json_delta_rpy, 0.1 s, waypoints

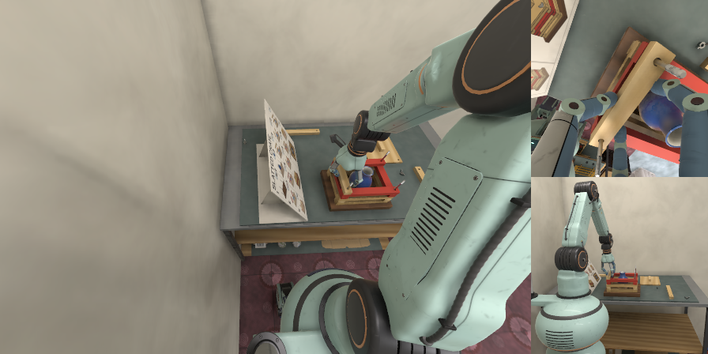R 418 -97 147, 7 -3 -100, 0 -100 3, 57, tips 0 -11 146, 41 27 148, -42 26 147. Base. Camera 38 206 737, 54 -3 -84, -5 -100 0

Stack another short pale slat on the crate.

{"arm": {"position": {"x": 0.1, "y": 0.2, "z": -0.2}, "grip": 0.42, "thumb": {"thumb_x": 0.0, "thumb_y": -4.0, "thumb_z": -1.0}, "index": {"index_x": 7.0, "index_y": 4.0, "index_z": 0.0}, "middle": {"middle_x": -7.0, "middle_y": 4.0, "middle_z": 0.0}}, "base": {"forward": 0.0, "left": 0.1, "turn_left": 0.0}}
